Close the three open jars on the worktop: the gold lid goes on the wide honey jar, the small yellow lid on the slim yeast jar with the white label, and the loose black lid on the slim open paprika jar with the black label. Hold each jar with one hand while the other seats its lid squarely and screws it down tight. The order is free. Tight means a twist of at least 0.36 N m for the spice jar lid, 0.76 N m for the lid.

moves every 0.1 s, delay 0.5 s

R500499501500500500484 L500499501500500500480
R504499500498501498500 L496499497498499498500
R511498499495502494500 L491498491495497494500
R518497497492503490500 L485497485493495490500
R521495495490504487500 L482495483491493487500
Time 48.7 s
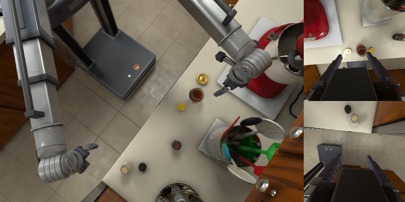C581 R440688228500600500440500420080e434626253 L568688294500600500439500421080e552626314

R522492494489504486500 L480492482490492485500
R522489493488505486500 L480490483490492484500
R521486493487505486500 L481487485490492484500
R520484493487505486500 L482485487491493484500
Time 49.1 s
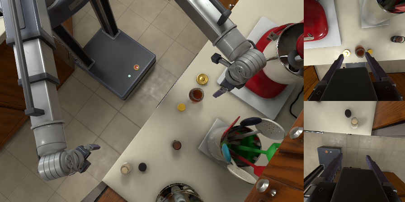C581 R443688227505600495438500421071e433626254 L566688292505600496441500419066e549626314

R518482492487504486500 L482483490492493484500
R517480492487504487500 L481481492492492484500
R515477492487504487500 L480478494492492483500
R513475493487505487500 L479476496493492483500
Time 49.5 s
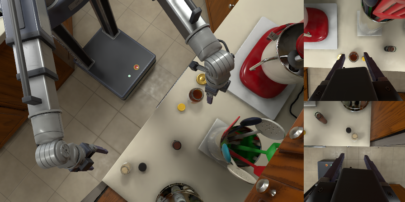C581 R451686225521596482434500425064e432626261 L559686285524596486449500414060e530626315

R511472493486505487500 L478474498493493483500
R510471494486505487500 L478472501494493483500
R508470495486504488500 L478472503495493483500
R505471496487504490500 L478472504495493485500
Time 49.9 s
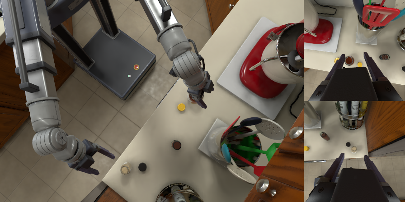C581 R458680221536586463429500429064e429626268 L551680280546586479459500409060e512626316

R503475497489503491500 L480476505496494487500
R503478499491503493500 L484479505497495489500
R502484500494502495500 L489485503498497493500
L496492502499498496500
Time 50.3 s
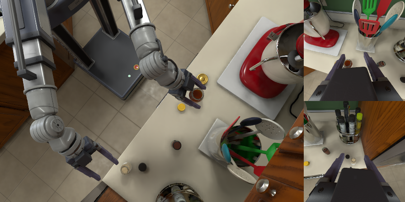C581 R463668218548568444424500435064e427626276 L541669279569569478470500405060e493626317

hold
hold
hold
hold
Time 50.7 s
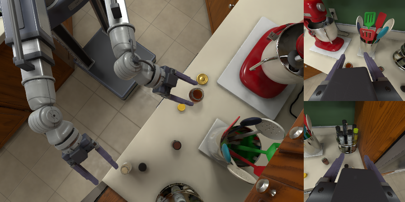C581 R464659217552553433421500438064e426626282 L533660281582554481477500403060e479626317

hold
hold
R501498502 L501500502
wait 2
R501498501500500500500
hold
R501499501
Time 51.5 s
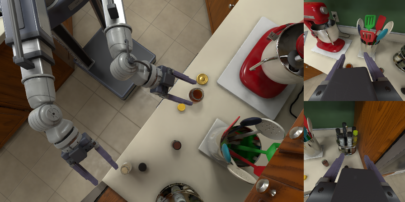C581 R464658217553552432421500439064e425626283 L533659281583553482478500402060e477626317

R500501501 L501501501
R500505501e500506500 L501505501e500506500
R500510501e500511500 L501510501e500511500
R501515500e500516500 L500515501e500516500
R501519500e500520500 L500519501e500520500
R501522501e500522500 L500523501e501522500
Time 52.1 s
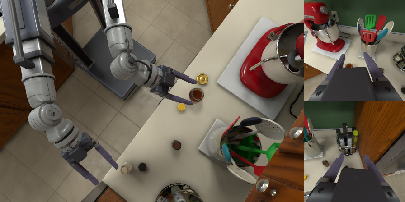C581 R465658217553551432421500439064e425626284 L533659281583553482478500402060e477626317

R500525501e501523500 L501526501e502523500
R500529501e501524498 L501530501e503524499
R501528501e501524498 L501529501e502524499
R501527501e501524499 L500528501e501524500
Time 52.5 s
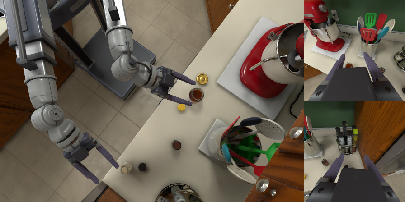C581 R464662217553552432421500439064e425630283 L533663281583553482478500402060e477630317

R501525501e500524500 L500526501e500524500
R500526501e500523500 L500526501e500523500
R500526501e500523500 L501526501e501523500
R500526501e500524500 L501526501e501524500
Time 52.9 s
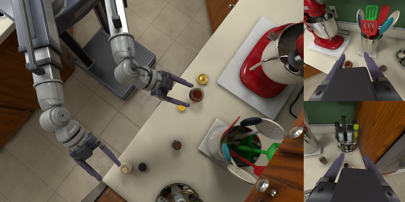C581 R464672217552552433421500439064e425639283 L533673281582554482478500402060e477639317

R501525501e500524500 L501526501e501524500
R501525501e500524500 L500526500e500524500
R501526501e500524500 L500526500e500524500
R500526501e500524500 L500527501e500524500
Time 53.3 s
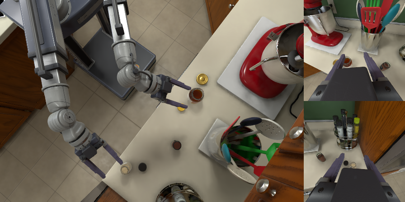C581 R465683217552553433421500439064e426649283 L533683281582554482478500402060e477649317

R500526501e500524500 L501526501e501524500
R500526501e500524500 L501526501e501524500
R501525501e500524500 L501526501e500524500
R501525501e500524500 L500526501e500524500
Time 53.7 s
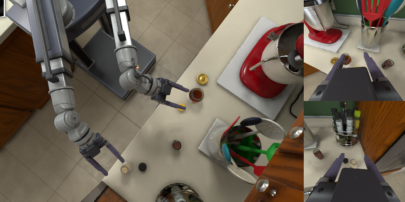C581 R465692217552553433421500439064e426659283 L533693281582554482478500402060e477659317

R501526501e500524500 L500527501e500524500
R500525501e500524500 L500526501e500524500
R500525501e500524500 L501525501e500524500
R500526501e500524499 L501526501e501524500
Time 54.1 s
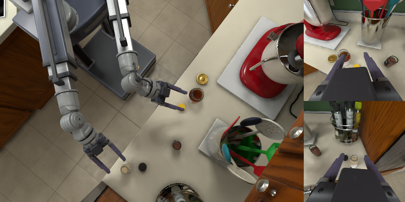C581 R464703217552553433421500439064e426669283 L533703281582554482478500402060e477669317

R501525500e500524499 L500526501e500524500
R501525500e500524499 L500526500e500524500
R500525501e500524500 L500525500e500524500
R500524501e500524501 L501525501e500524500
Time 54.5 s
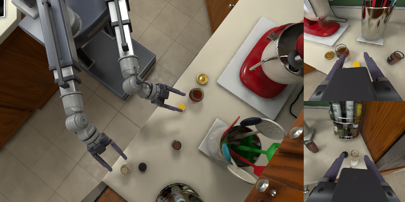C581 R465713217552553433421500439064e426679283 L533713281582554482478500402060e477679317

R500521501e499523501 L501522501e499523501
R501517501e499522502 L500518501e499522501
R501512501e500515501 L500513501e499515500
R500506501e500508500 L500507501e500508500
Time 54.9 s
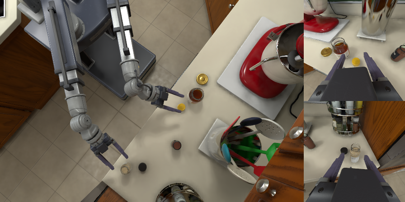C581 R465722217552553433421500439064e426689283 L533723281582554482478500402060e477689317

R500502501
hold
hold
hold
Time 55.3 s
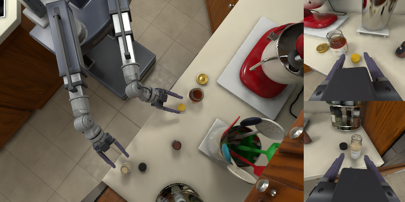C581 R464731217553552433421500439064e425699283 L533731281583553482478500402060e477699317

R506502493501500501500 L507505499501500503500
R511505486502500502500 L512511498501500506500
R514505482502500502500 L513514497501500508500
R513504484502500502500 L508513498501500507500
R511502487 L505510499502500506500
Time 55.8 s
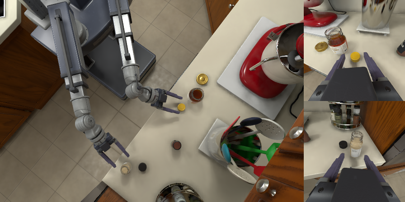C581 R464733217553552432421500439064e425701283 L533734281583553482478500402060e477701317

R509501490501500501500 L502508500502500505500
R505500495 L501505501
hold
hold
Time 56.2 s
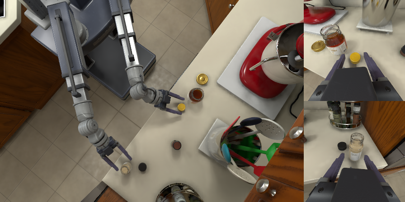C581 R468735212552554434421500439064e429701278 L536738280579558482478500402060e481701316

R500499501500500500460 L500499501499500500460
R500499500500500500460 L500499501499500500460
R500499500500500500460 L501499501500500500460
L501499500500500500460
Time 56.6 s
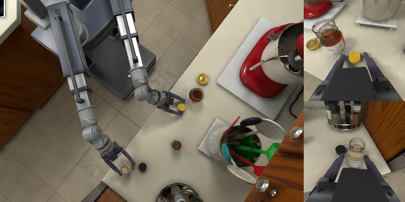C581 R471736208551556435421500439064e432701273 L538741280575564484479500402060e485701314

R500499501500500500460 L501499500500500500460
R500499501500500500460 L500499501500500500461
R500498501500500500460
R501498501500500500490
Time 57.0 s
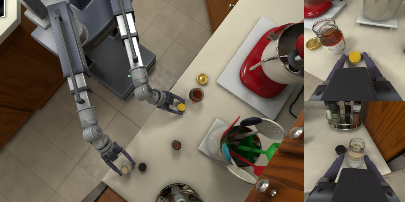C581 R471736208551556435421500439064e432701273 L538741280575564483479500402051e485701315

R501498501500500500490
R501499501500500500490
hold
hold
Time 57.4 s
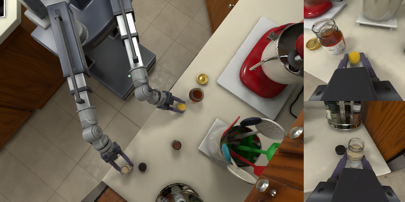C581 R471736208551556435421500439042e432701273 L538741280575564484479500402038e485701315

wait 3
R500496501 L500497501
R500490501e500492500 L500491501e500492500
R500481501e499484501 L500482501e500484500
R500473501e499478501 L501474501e499478501
R500468501e498476502 L501469501e498476501
R500468501e498476502 L500468500e498476501
R500470501e499476501 L500471500e498476501
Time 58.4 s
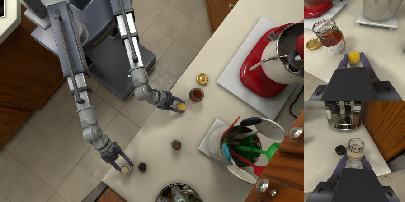C581 R471736208551556435421500439042e432701273 L538741280575564484479500402038e485701315

R500474501e500476500 L500475501e501476500
R501481501e502479498 L501481501e503479500
R501490501
hold
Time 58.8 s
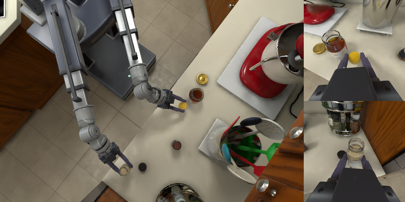C581 R471728208551555434421500439042e432693273 L538733280575564483479500402038e485693315

hold
R500498501 L500499501
hold
hold
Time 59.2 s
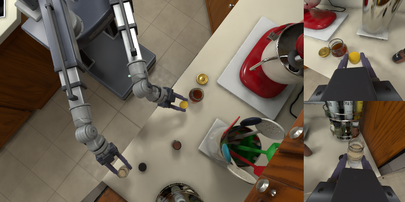C581 R471717208551556435421500439042e432683273 L538723280575564484478500402038e485683315

R502499503500499501500 L501498497499503499500
R504499506500497501500 L502496490499508498500
R507499509500496501500 L503493483498513497500
R508499511499495502500 L502492478497517496500
R509500513499494502500 L500491475497518496500
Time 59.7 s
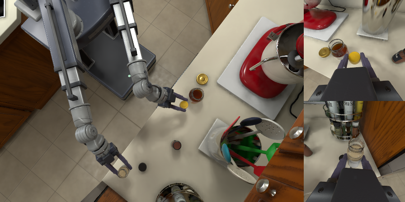C581 R471718208551556435421500439042e432682273 L538723280575564484479500402038e485682314

R509500513500494502500 L498490474497519496500
R509501513500494502500 L495490474496519497500
R509500513500494502500 L493490476496519497500
R509500514499494502500 L490490477495519497500
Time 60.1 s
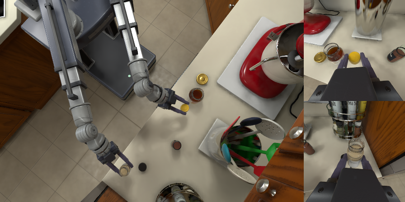C581 R473718210553556436423499436042e432682273 L538721275574562473467499406038e486682315

R509500513499494502500 L488490478495519497500
R509500513499494502500 L485490479495519498500
R508500513500494502500 L483490480495519498500
R508500513500494502500 L480489482495519498500
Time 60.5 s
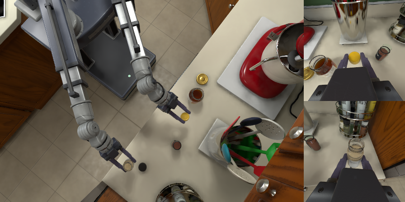C581 R476719214556557440428497430042e433682275 L537718265568557455446498416038e488682318

R508500513500494502500 L479489485495519498500
R508500513499494502500 L477489487495519499500
R507500513499494502500 L476490489495519499500
R507500514499494501500 L474490490495520499500
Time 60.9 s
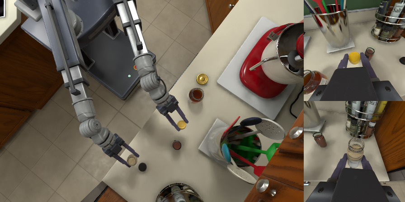C581 R480719220559559445435494424042e435682278 L532714255554551433424495436038e490682321

R507500513499494501500 L473489492495519500500
R507500513499494502500 L472489495494519500500
R507501513499494502500 L470489498494519500500
R507500514499494502500 L469489501495519501500
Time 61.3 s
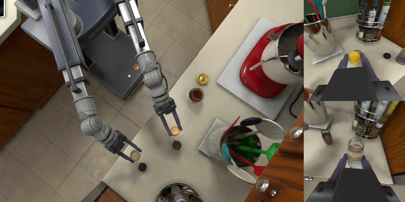C581 R483720225562560449442491419042e436682279 L523711248535545418410494458038e493682323

R507500513499494501500 L468489503495519501500
R507500513499494501500 L470488505495519501500
R506500512499494501500 L473490507495517501500
R505500510499495501500 L477490508496515502500
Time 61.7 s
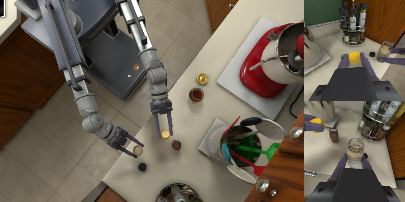C581 R486720230565561454449489414042e436682282 L512707245513539409402492483038e495682326

R503500508499497501500 L480492508497512502500
R502499506500498501500 L487494506498508501500
R501499503
L499498501
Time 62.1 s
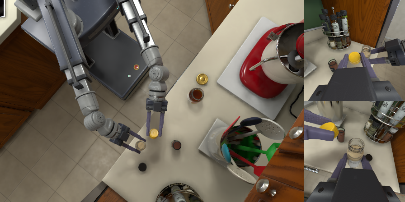C581 R489721235567562459457487411042e437682283 L499703247488533406401491509038e497682328

hold
hold
L499499496
R500499501 L497500491
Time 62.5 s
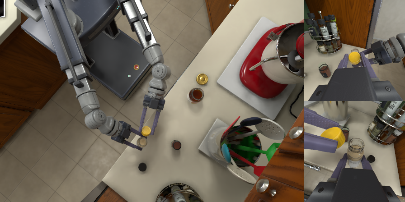C581 R490721237568562461461486409042e438682285 L493701249475529408403490523038e499682330

R500500501500500501500 L496500486501500501500
L496500484
R500500501 L497499485
R500499501501500500500 L498500488
R500499502 L498500491
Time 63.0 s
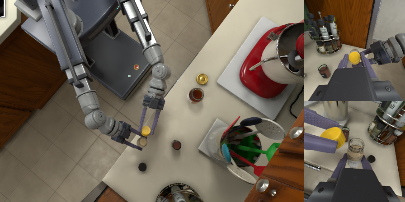C581 R490721237568562461461486409042e438682285 L492701249474529408403490524038e499682329

L498500493
R500499501 L498500495500500500500
R500499501500500501500 L499500496501500500500
R498502500499500503500 L500503497502501502500
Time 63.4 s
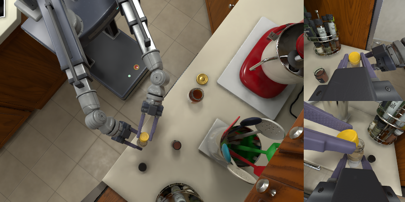C581 R490722237568563461461486409042e438682285 L491701242474530408404489524038e498682323

R497504500497500505500 L500505497504501504500
R496505500497500507500 L500507498506501505500
R496506501497499508500 L500508499507502505500
R496506501497499508500 L500509499507502505500
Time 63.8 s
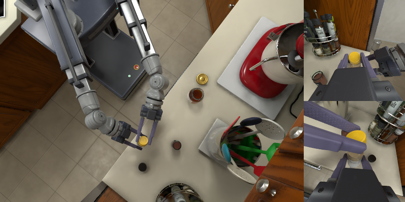C581 R490722238568563462461487409042e438682284 L490701239474530408403488524038e498682320

R496506501497500508500 L500509499507503505500
R496506501497500507500 L500509501507503505500
R497505501498500506500 L500508502506502504500
L501505502504501502500
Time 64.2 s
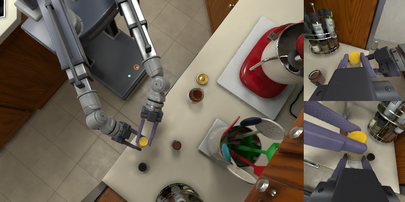C581 R488724237564566460461483409042e439682285 L490704238472534410404483524038e499682318

R499500501499500501500
R500499501
hold
L500499501
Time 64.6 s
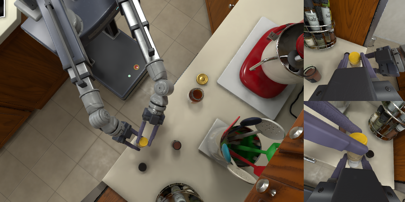C581 R487727236556571458464476410042e441682285 L490708238466541416407474525038e502682314

hold
hold
L499499500
hold
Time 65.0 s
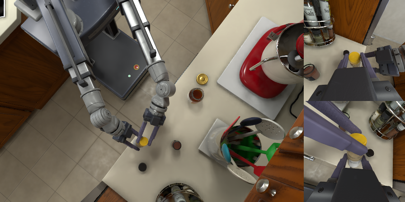C581 R486728236554573457465474410042e442682286 L490709238464544417407472525038e503682313

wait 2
R501499501500500499500 L500500502
R501498502 L499501502500500499500
R501497502500500498500 L499501501500500498500
R501497501501499498500 L499501501500501498500
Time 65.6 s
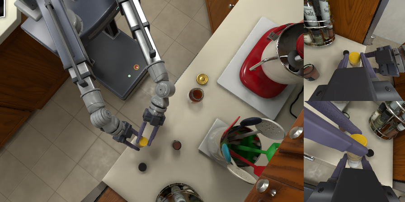C581 R486728236554573457465474410042e442682286 L489710238464544418407472525038e503682313

R502498502502494498500 L499500501499505497500
R504499502504490497500 L499501501498510495500
R504500503506486497500 L498501501498514494500
R503500503506484497500 L498501501498517494500
R503499503506483498500 L498501501497519494500
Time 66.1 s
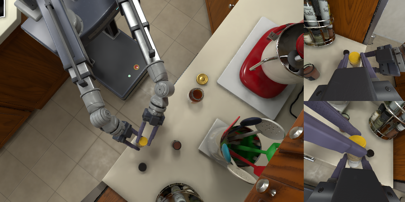C581 R486727237555572458464475410042e441682286 L489710238465544417407473525038e502682313

R503498503506482498500 L498500501497519494500
R502498504506481498500 L498500502497519495500
R501497504506482499500 L498500502497519496500
R501497504506482499500 L498500502497519496500
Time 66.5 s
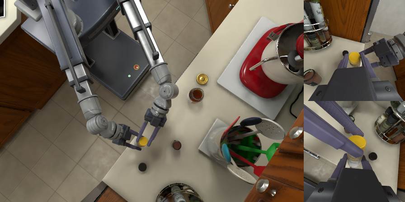C581 R488728237562573471478481404042e440682280 L489710238457545422410480538038e506682311

R501497503505482500500 L499500502497519496500
R500497503505481500500 L499500502496519496500
R500497503505481500500 L499500502496520497500
R499497503505481500500 L499500501496520497500
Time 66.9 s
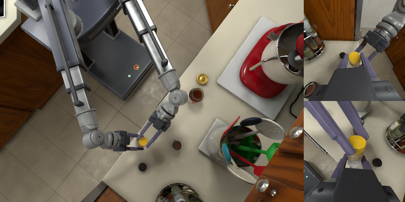C581 R488728238568573494503489401042e438682267 L489711238441545433422489561038e514682304

R499497502505481501500 L499500501496519497500
R499497502505481501500 L499500502496519498500
R499496503504481501500 L499499502496519498500
R499496503504482501500 L499499502496519498500
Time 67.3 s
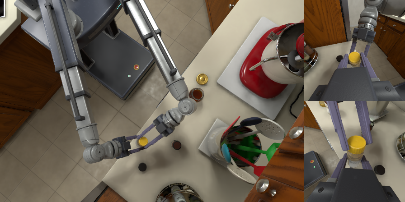C581 R489729239566574516528495404042e440682255 L488711239428545447439496579038e522682296

R499496502504483502500 L500499502496518498500
R499496502503485502500 L500499501496516499500
R498496501503487501500 L499500501496513499511
R498496502502492500500 L499500501497508499500
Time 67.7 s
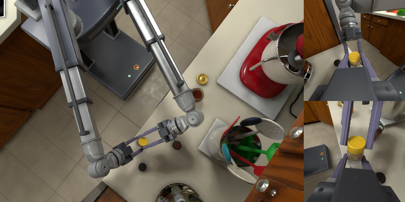C581 R489729239557574536552502415042e444682242 L488711239418545466462502593038e528682285

hold
hold
L500498501
hold
